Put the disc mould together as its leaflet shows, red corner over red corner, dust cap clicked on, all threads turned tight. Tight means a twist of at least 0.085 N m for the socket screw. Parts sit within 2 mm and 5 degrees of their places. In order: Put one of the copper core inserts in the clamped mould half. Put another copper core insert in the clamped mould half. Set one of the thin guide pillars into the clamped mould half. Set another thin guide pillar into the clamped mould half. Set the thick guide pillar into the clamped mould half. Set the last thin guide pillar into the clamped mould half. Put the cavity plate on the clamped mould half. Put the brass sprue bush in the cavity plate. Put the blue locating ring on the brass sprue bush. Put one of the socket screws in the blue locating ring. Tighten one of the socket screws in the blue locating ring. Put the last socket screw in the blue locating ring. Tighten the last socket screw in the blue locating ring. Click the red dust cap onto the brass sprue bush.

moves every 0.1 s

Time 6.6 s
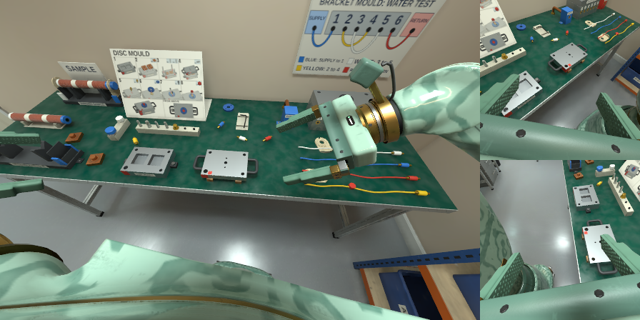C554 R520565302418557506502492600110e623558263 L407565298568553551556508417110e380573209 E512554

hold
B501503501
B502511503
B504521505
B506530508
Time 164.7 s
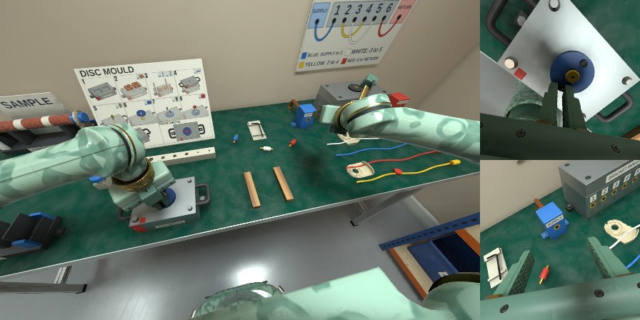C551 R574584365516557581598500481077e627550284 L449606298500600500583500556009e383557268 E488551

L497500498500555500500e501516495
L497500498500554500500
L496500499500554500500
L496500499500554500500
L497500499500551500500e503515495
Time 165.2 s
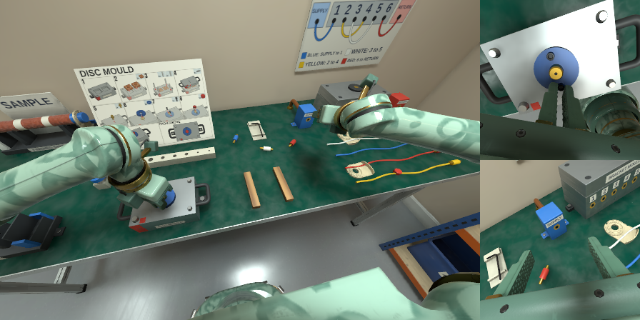C551 R574584365516557581598500481077e627550284 L447606297500600500591500459009e383565265 E488551

L497500499500531500500
L499500499500507500510
L500500498500479500507
L501500498499457500500
L503499499499448500500
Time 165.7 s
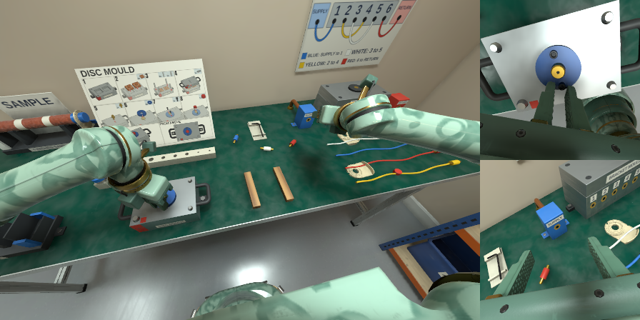C551 R574585365516557581598500480077e627550284 L447606297500600500599500483016e384565265 E488551

L503499500500446501500e499487505
L503499501500446501500
L503499501500446500500
L502499501500446500500
L501500501500454500484
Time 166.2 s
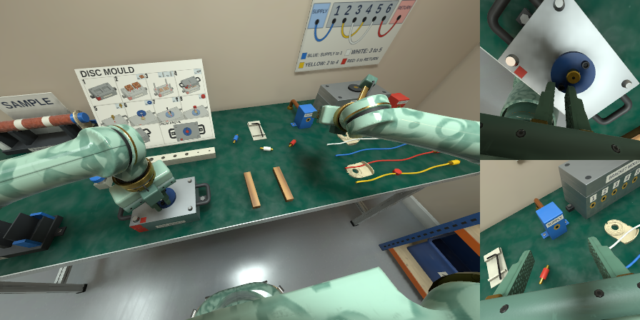C551 R574585365516557581598500480077e627550284 L449606298499600500567501574016e383557268 E488551

L500500500500491500500
L499499498500532500500e500511497
L498499497500551499500
L497499497500555500500
L497499498500555500500
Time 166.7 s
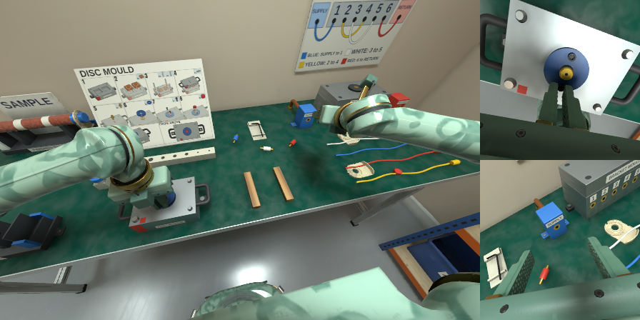C551 R574585365516557580598500481077e627550284 L448606297500600500596500528009e383561267 E488551

L497499498500554500500
L496499499500555500500e503516495
L496499499500550500500e503516496
L497499499500531500500
L498499499500508500510
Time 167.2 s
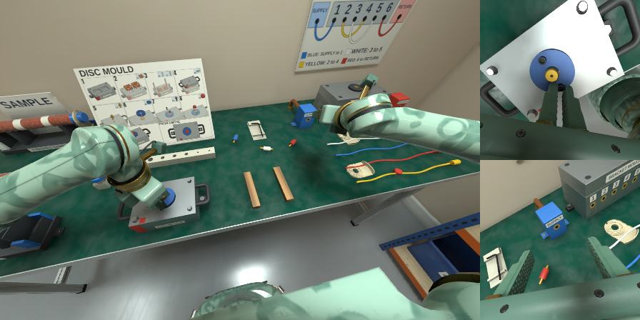C551 R574584365516557580598500481077e627549284 L447606297500600500582500443009e384568265 E488551

L500499498500479501508
L501499498500457501500
L502499499500447500500
L503500500500446500500e498488503
L503500500500447500500
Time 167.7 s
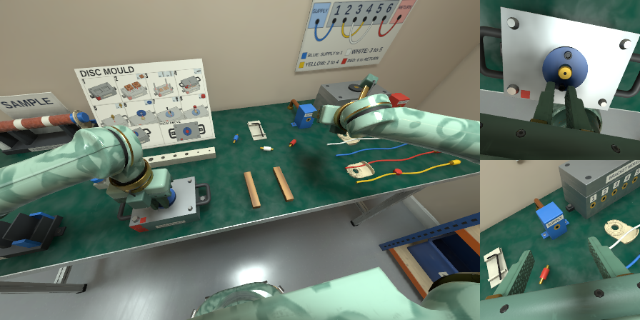C551 R574584365516557581598500480077e627550284 L448606297500600500597500523017e383562266 E488551

L503499500499446500500
L502499501500446500500
L502499502500450500500
L501499501500469500500
L501499500500489500500
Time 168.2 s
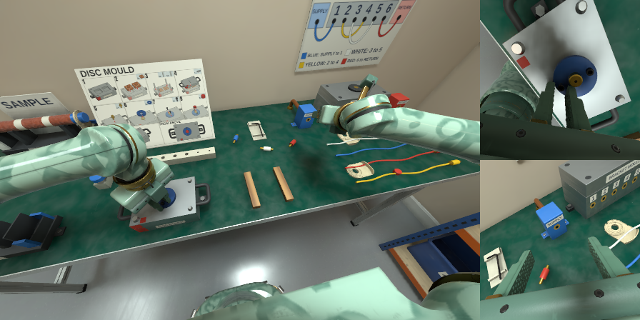C551 R574585365516557581598500480077e627550284 L449606298499600500552500586017e383555269 E488551

L500500499
L500500499
L500500499500504500484e500505499
L499499499500523500500e500509498
L498499498500543500500
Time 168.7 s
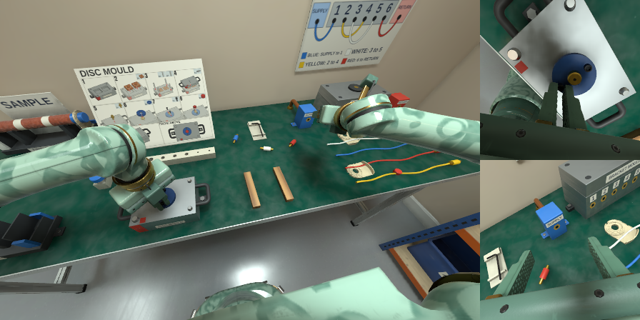C551 R574584365516557580598500481077e627549284 L449606297500600500570500571009e383557268 E488551

L497499498500552500500
L497499498500554500500
L497499498500553500500e501515495
L497499499500554500500
L496499499500554500500
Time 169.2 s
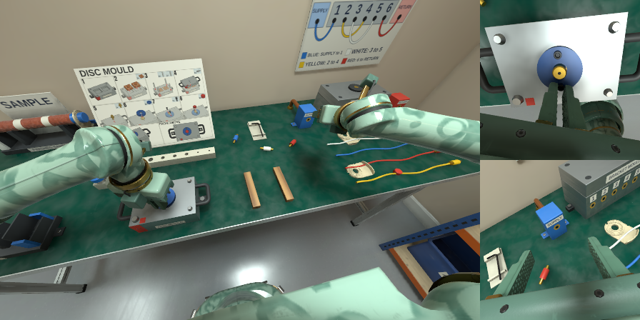C551 R574584365516557581598500481077e627549284 L447606297500600500597500477009e384564266 E488551

L497499500500550500500
L497499500500530500500
L499499499500507500510
L500499498500479500507
L501499498500456500500e498490502
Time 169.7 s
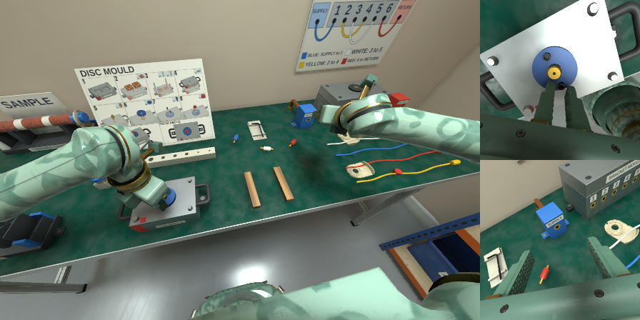C551 R574584365516557581598500481077e627550284 L447606297500600500593500463016e384566265 E488551

L502500500500447500500
L503500500500446500500
L503499500500446500500
L503499500500447500500
L503500501500446500500e500489505
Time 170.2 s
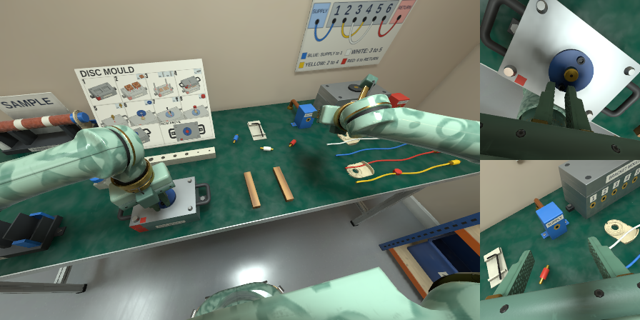C551 R574584365516557581598500480077e627550284 L448606297500600500580500561016e383558267 E488551

L502499501499453500484
L500499500499492500500
L499499498500533500500
L498500498500551500500
L497500498500554500500e501515494
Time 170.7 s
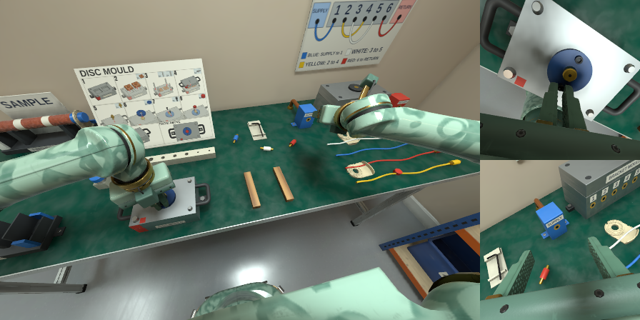C551 R574584365516557581598500481077e627550284 L448606297499600499592501539009e383558268 E488551

L497500498500555500500
L497500499500555500500
L497500499500554499500
L497500500500550500500e502516495
L497500499500531500500
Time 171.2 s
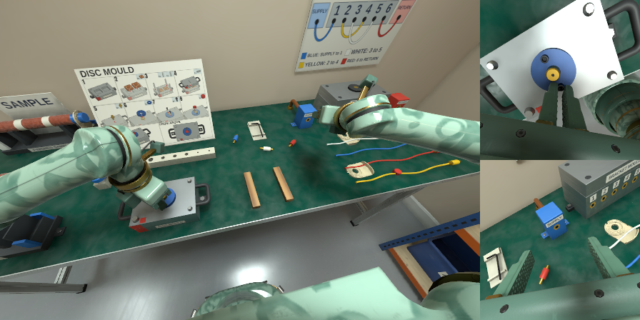C551 R573585365516557580598500481077e627550284 L447606298500600500584500446009e384567265 E488551

L499500499500507500510
L500500499500479500508
L501499499500457500500
L503499499500447500500
L503499499500446501500
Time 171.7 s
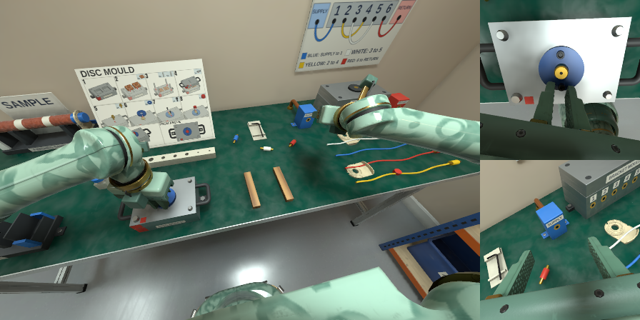C551 R574585365516557581598500480077e627550284 L448606297500600500600500493017e383563266 E488551

L503499500499446500500e499488505
L503499501500447500500
L502500501500446500500
L502499501500454500484
L500499500500492500500
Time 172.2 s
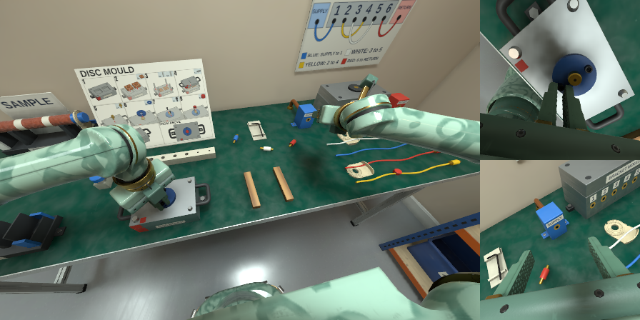C551 R574584365516557581598500480077e627550284 L449606298499600500560500580009e383556268 E488551

L499500498500533500500e500511497
L498500498500550500500
L497500498500554500500
L497500498500554500500
L497500499500554500500e502515495
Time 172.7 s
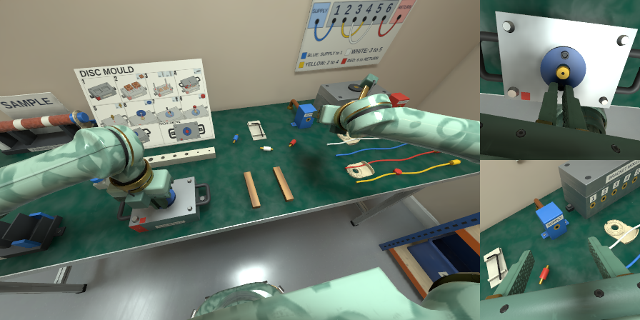C551 R574584365516557581598500481077e627550284 L448606297500600500600500497009e383561267 E488551

L497500499500554500500
L497500500500550500500
L498500500500531500500
L499500499500506500510
L500500498500479500507
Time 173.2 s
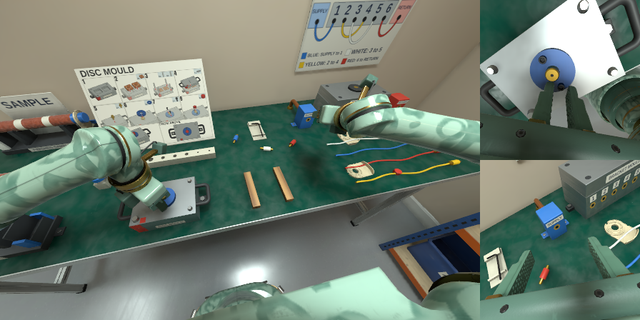C551 R574584365516557581598500481077e627550284 L447606297500600500586500449019e384567265 E488551

L501499499500457500500e498491503
L503499499500448500500
L503500500500446500500
L503499500500445500500
L503499500500446500500
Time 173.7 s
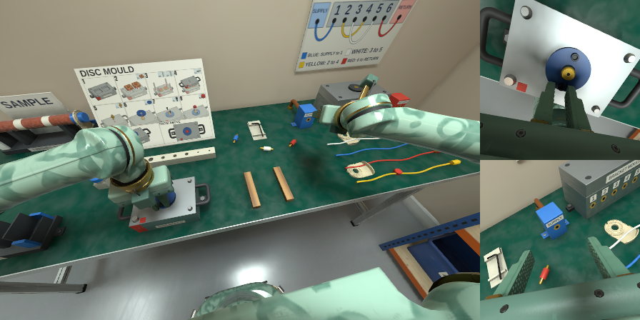C551 R574584365516557581598500480077e627550284 L448606297499600500590500544016e383560267 E488551

L502499501500447500500e500489503
L502499502500450500500
L501499501500469499500
L500500500500489499500
hold
